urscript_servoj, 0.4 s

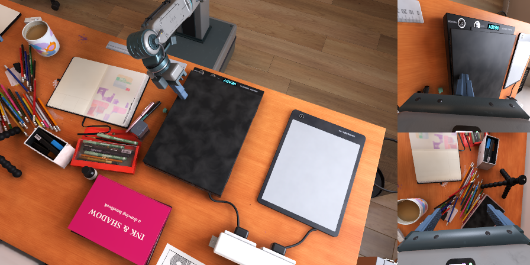R joints 41 7 78 21 -108 88, 720 -247 949, 19 25 -95, 97 9 22, 110. L joints 16 -6 92 -37 -102 -14, 563 297 802, 5 50 -86, 9 86 50, 0. Torso joints 783. Camera 969 563 1622, -34 -19 -92, -40 92 -4
servoj([0.7200, 0.1152, 1.3618, 0.3662, -1.8804, 1.5325]) # right
rq_move(0) # right
servoj([0.2725, -0.1121, 1.5987, -0.6493, -1.7723, -0.2411]) # left
rq_move(255) # left
set_torso([0.783])

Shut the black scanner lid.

servoj([0.7208, 0.1136, 1.3606, 0.3641, -1.8804, 1.5322]) # right
servoj([0.2604, -0.1088, 1.5833, -0.6417, -1.7570, -0.2279]) # left
